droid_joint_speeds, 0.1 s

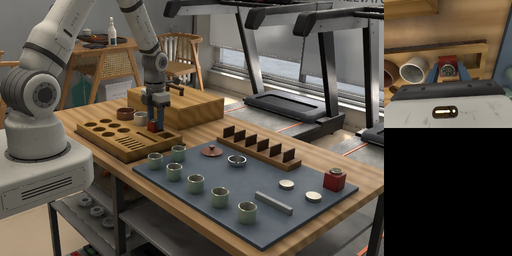R joints -9 33 119 0 28 11, 511 76 60, 0 0 -100, -3 -100 0, 43. Torso joints 504. Base. Camera -321 -987 554, 64 68 -35, 73 -68 2

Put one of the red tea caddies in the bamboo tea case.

[-0.01, 0.04, -0.02, 0.00, -0.03, 0.01, 0.66, 0.000, 0.000, 0.000, 0.00]
